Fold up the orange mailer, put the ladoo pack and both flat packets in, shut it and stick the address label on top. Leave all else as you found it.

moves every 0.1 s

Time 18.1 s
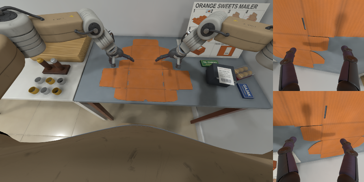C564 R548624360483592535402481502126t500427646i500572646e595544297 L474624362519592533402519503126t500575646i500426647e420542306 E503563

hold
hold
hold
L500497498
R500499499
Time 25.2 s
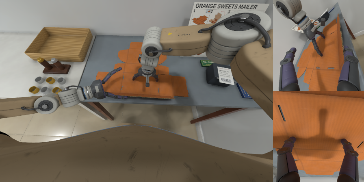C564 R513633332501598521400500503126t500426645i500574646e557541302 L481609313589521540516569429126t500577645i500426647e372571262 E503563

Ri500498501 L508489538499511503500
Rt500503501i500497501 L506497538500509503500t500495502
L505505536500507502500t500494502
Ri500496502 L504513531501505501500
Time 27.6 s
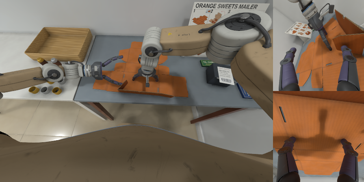C564 R512633332501598521400500503126t500426645i500573646e557541301 L477610332595524519497568427126t500574647i500426647e379566277 E503563

L480499500501500500500
Rt500510504i500489504 L463499498500501500500
L465499497500501500500
Rt500511504 L483499498500501500500t500501499
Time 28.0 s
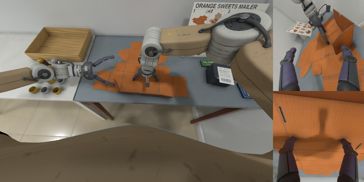C564 R512633332501598521400500503126t500426646i500573646e557541302 L464611331595524518497569427126t500573647i500426647e374563273 E503563

Rt500511503i500488503 L497499499t500502499
hold
Rt500511503
R501503498i500488504 L500498499
R500499490497503501500t500512503 L494499499491499498500
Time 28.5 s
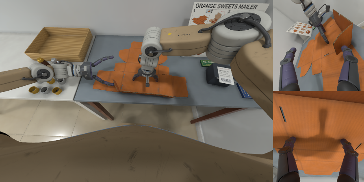C564 R512633332501598521400500503126t500427646i500573646e557541301 L464610331595524518496569427126t500574646i500426647e374562273 E503563

R498494479494506501500i500488504 L488499498480497496500
R496495471493505501500t500508502 L486500497474496495500
R495497467493502501500t500501500i500499500e498496500 L486500497473496495500
R496499464493500501500t500492498i500508498e498492500 L489501496473497495500
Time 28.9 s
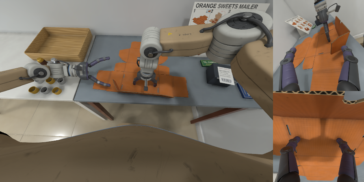C564 R511631321501599512400500509108t500438649i500562650e557540301 L458611330596523515504540409126t500574646i500426647e373563271 E503563

R497500463493500501500t500491497i500509497e499496500 L492501496474497494500
R497500465493500501500t500493498i500508498e497497500 L495503496475497494500
R498500467494499500500e497495499 L496504497474497495500
R499499471495498500500t500498500i500502499e496499500 L497506496474497495500
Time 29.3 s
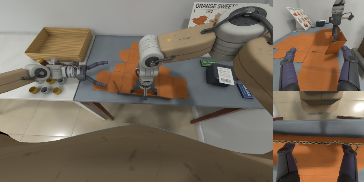C564 R509632306500600503400500508126t500428646i500572647e557538301 L455613329598519511511502401126t500574646i500426647e374565271 E503563

R499499472495498501500e500502500 L497508496474496495500
R499499473494498501500 L498510495474496495500
R499498473494498500500e498498499 L498510496474496495500
R499499473495498500500e495494499 L499512496473496495500
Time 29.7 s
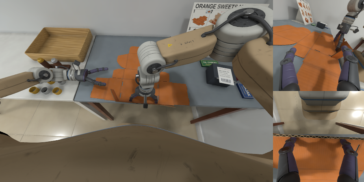C564 R509632295500600495400500506126t500427646i500572647e557539301 L453617328598515510515463408126t500574646i500426647e376569271 E503563

R498499474495498500500e495497499 L500513496473497495500
R499499480496498500500e498500499 L500509497482498496500
R500499486497499500500 L501503498493499499500
R500499492
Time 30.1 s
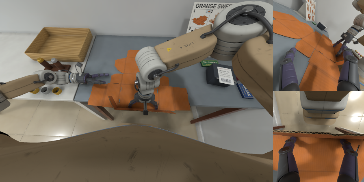C564 R508632287500599490400500503126t500427646i500572646e555538301 L453621327599512509514439422126t500574646i500426647e379573271 E503563

L501498498500500500500
hold
hold
R501503499 L502499501
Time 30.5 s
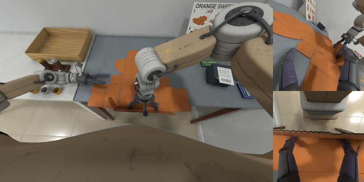C564 R508632286500599489400500503126t500427646i500572646e555538301 L453621327599512509514439422126t500574646i500426647e379573271 E503563

R501507500 L503500503501501501500
R501509499 L503500503
R501508499
R501506500 L503499499500501500500
